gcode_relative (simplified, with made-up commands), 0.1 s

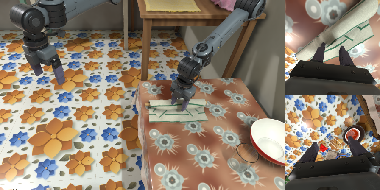R 532 -309 243, 0 0 -100, 0 100 0, 94. L 266 130 51, 0 -1 -100, 29 96 -1, 45. Base. Camera 890 206 698, -66 -27 -70, -42 91 4

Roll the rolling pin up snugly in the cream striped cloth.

T2 G91 G1 X-0.3 Y-0.7 Z6.0 A0.0 B0.0 C0.0 S45.3
